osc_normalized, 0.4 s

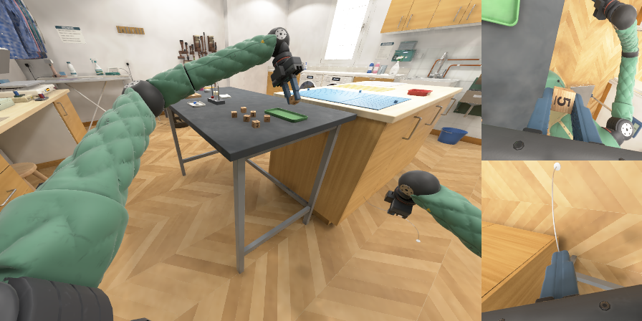R 794 -353 588, 36 -15 -92, -88 27 -39, 0. L 781 98 994, -34 -45 -82, -44 -70 56, 24. Camera 144 34 1109, 78 34 -52, 39 -92 0

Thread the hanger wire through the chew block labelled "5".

[-0.008, 0.099, 0.521, -0.056, -0.219, 0.393, 1.00, 0.000, 0.000, 0.000, 0.000, 0.000, 0.000, 1.00]
